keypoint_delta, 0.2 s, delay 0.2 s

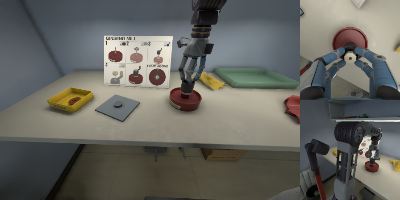R 172 183 407, 0 100 -1, 78 0 62, 23, tips 19 -20 147, 18 20 147, -18 20 146, -18 -20 146. Camera 317, 0 60 80, 100 0 0

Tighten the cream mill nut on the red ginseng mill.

R500500500537500480463501521t500500500i500500500m500500500r500500500
